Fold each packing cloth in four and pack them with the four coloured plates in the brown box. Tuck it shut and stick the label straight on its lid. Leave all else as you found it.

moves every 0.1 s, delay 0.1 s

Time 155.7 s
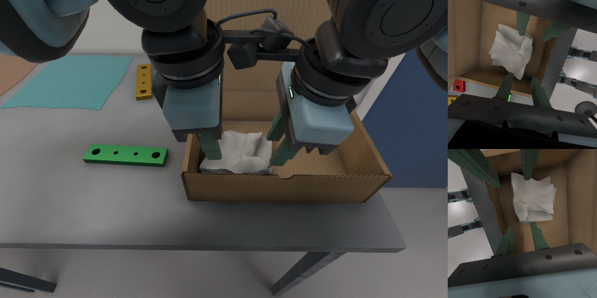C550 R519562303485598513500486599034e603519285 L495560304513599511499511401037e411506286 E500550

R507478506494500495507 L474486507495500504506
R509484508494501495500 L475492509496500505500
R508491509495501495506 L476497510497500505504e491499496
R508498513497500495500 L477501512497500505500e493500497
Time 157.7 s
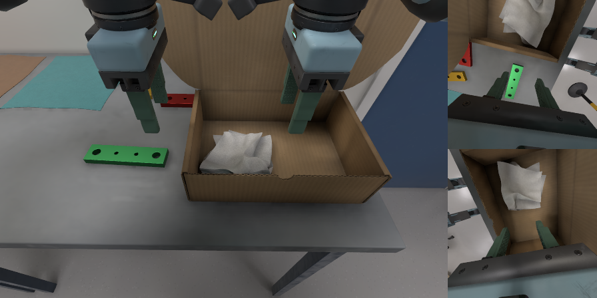C550 R524554312500600500500500600056e596515287 L474555312500600500500500400056e403507283 E500550

hold
hold
B500502500
B500504500
B500506500
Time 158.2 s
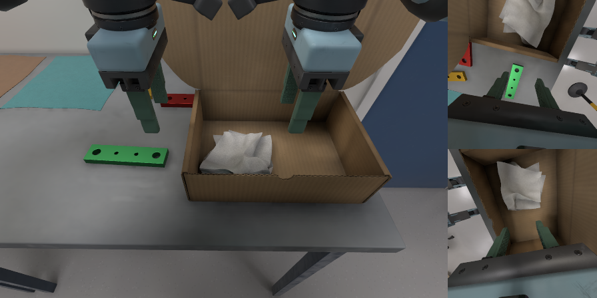C550 R524554313500600500500500600056e596515287 L474555312500600500500500400056e403507283 E500550

B500508500
B500510500
B500513500
B500515500
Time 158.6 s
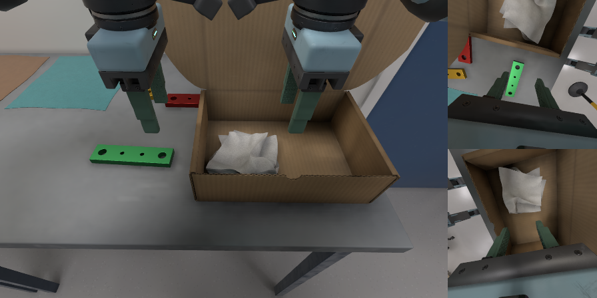C550 R524554313500600500500500600056e596515287 L474555312500600500500500400056e403507283 E500550

B500516500
B500518500
B500520500
B500522500
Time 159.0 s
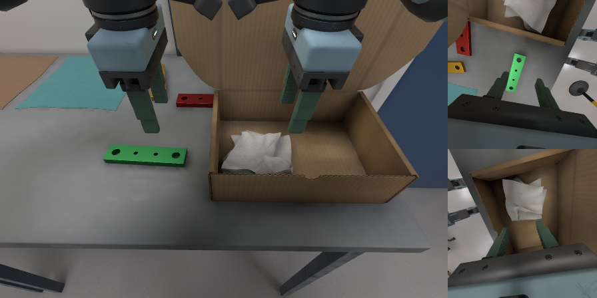C550 R524554313500600500500500600056e596515287 L474555312500600500500500400056e403507283 E500550

B500524500
B500525500
B500527500
B501529500
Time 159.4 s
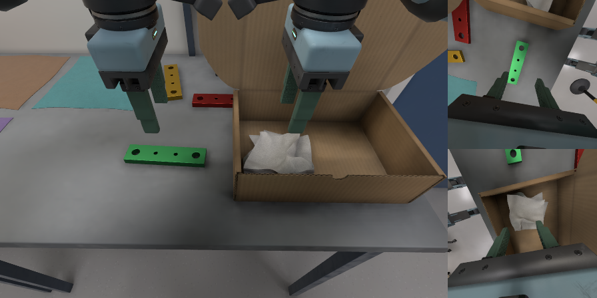C550 R524554313500600500500500600056e594515287 L474555312500600500500500400056e401507283 E500550

B501530500
R499500500 B500531500
B500532500
B500534500
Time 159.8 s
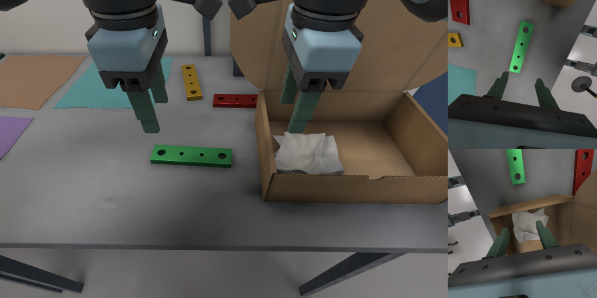C550 R524554313500600500500500600056e594515287 L474555312500600500500500400056e401507283 E500550

B500535500
B500536500
B500537500
B500538500
